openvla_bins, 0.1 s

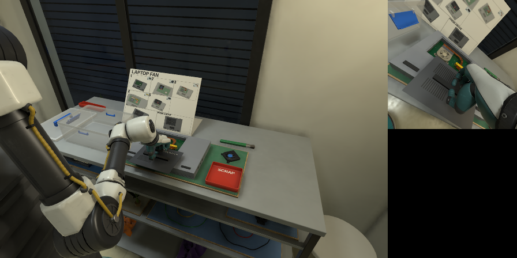R -152 112 834, -4 85 52, 33 -48 81, 3, tips 18 34 107, 18 57 108, 6 45 62, -10 43 56, -22 42 50. Base. Camera 1406, 1 -84 -54

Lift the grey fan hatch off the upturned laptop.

128 129 129 128 124 129 1 128 128 128 128 128 128 128 128 128 128 128 128 128 128 128 128 128 128
